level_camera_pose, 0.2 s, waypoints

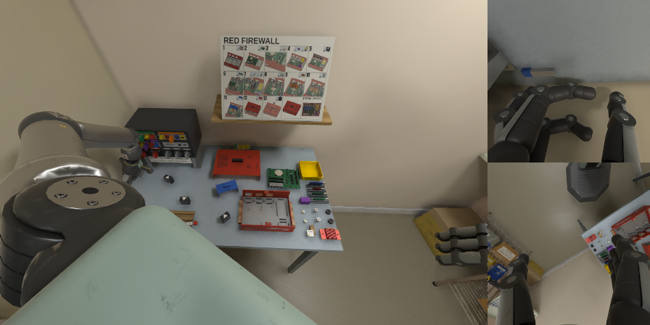R 410 326 45, 0 100 0, -83 0 56, 126, tips 0 -75 145, 23 74 147, 0 74 147, -23 74 147. L -574 743 538, -46 88 10, -21 0 -98, 119, tips 0 77 145, 23 22 115, 0 -59 146, -23 22 97. Base. Camera 1656, 0 76 64, 100 0 0
R603582261500600500417500556126t500500500i500500500m500500500r500500500 L356686384454588510479500402119t500500500i500500500m500500500r500500500 B500500500

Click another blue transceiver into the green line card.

L357689385454588510479500402119t500499500i500501494
